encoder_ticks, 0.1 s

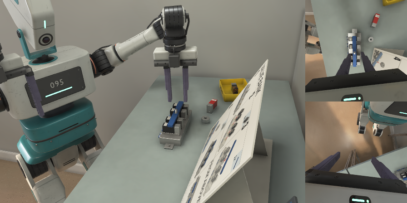R joints 155 40 -116 102 -40 100 -124, 340 -190 193, 0 0 -100, 0 100 0, 128. L joints 124 45 -101 84 113 -106 -10, 477 272 124, 0 0 -100, 77 64 0, 40. Torso joints 197. Base. Camera 1043 -260 532, -70 53 -47, 64 76 -9
3807,2499,732,3213,1590,3187,636,128,3463,2555,904,3003,3334,844,1936,40,197,0,0,2048

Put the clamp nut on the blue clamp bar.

3807,2499,732,3214,1589,3187,636,128,3480,2558,863,2949,3333,841,2119,50,198,0,0,2048
